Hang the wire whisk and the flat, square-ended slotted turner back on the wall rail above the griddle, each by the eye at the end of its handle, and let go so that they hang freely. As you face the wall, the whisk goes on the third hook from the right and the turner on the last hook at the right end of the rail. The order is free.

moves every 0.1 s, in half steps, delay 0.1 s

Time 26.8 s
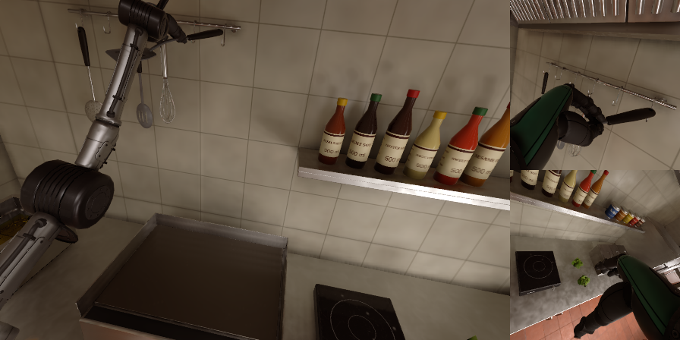C527 R574530284505600503581495559096t515488623i521606624m504606625r487607622l472604602e516540218 L452501431536542583572544446000t515462624i524449625m507446625r490458556l478458551e433562332

L502500500
L502500502
L506500517502500502500
L507498531503500507500
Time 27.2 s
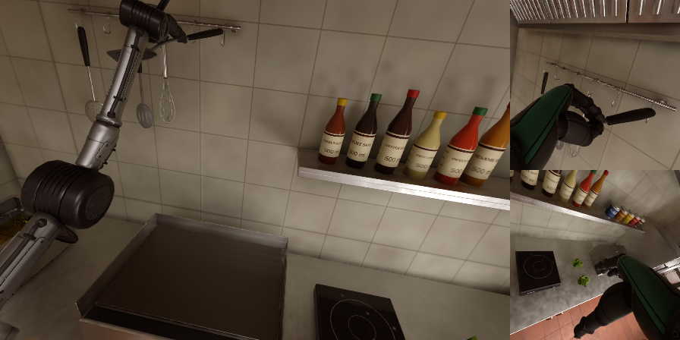C527 R574530284505600503581495559096t515488623i521606624m504606625r487607622l472604602e516540218 L453501431537541583572544447000t515462624i524449625m507446625r490458556l478458551e433563332

L506500529505498507500
L504502517505498507500
L501504508
L499504504
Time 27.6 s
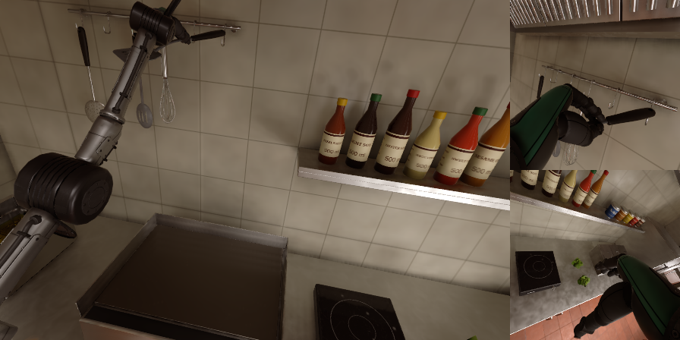C527 R574530284505600503581495559096t515488623i521606624m504606625r487607622l472604602e516540218 L454501437534541585570549448000t515462624i524449625m507446625r490458556l478458551e434558329

hold
hold
hold
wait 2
L498498498
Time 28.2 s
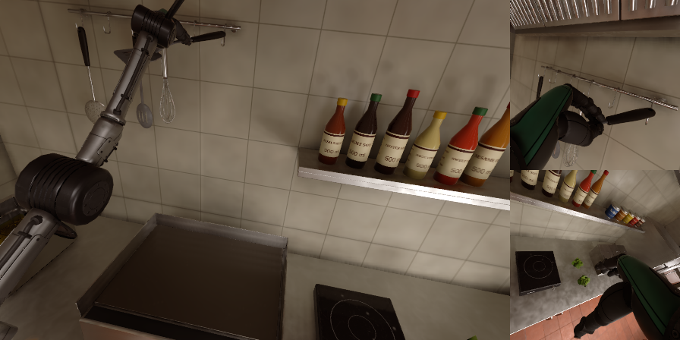C527 R574530284505600503581495559096t515488623i521606624m504606625r487607622l472604602e516540218 L454502437534541585570550449000t515462624i524449625m507446625r490458556l478458551e434559330

L499498496498500502500
L499502496
L498506498
L500510500
L500510500
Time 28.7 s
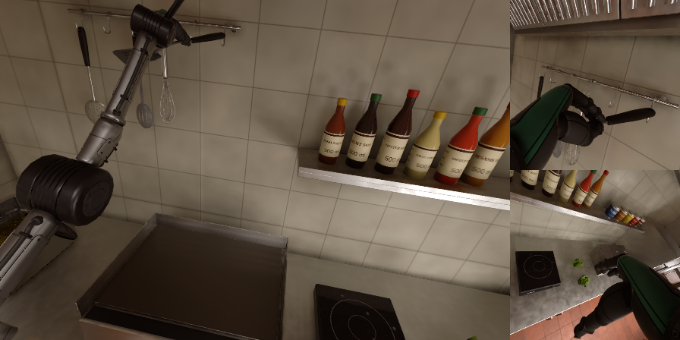C527 R574530284505600503581495559096t515488623i521606624m504606625r487607622l472604602e516540218 L454503437533542585570550448000t515462624i524449625m507446625r490458556l478458551e434560330

L502514502
L500514502
L500514500
L500516500502500500500
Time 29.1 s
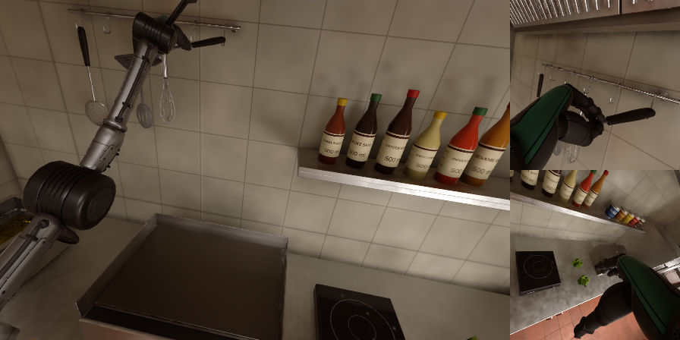C527 R574530284505600503581495559096t515488623i521606624m504606625r487607622l472604602e516540218 L454506437533542585570550448000t515462624i524449625m507446625r490458556l478458551e433564332

L504526501515496496500
L508538501531492493500
L517552507544488488500
L523560511549486485500
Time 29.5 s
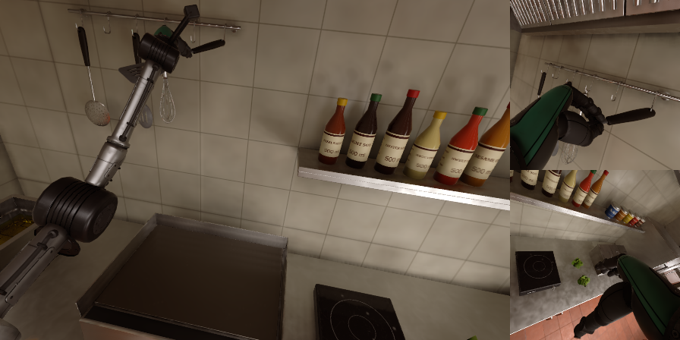C527 R574530284505600503581495559096t515488623i521606624m504606625r487607622l472604602e516540218 L454511438531531590573553456000t515462624i524449625m507446625r490458556l478458551e430577337

L524558514545486484500e481566507
L524550516541488484500
L523544520537488483500
L525542522533490483500
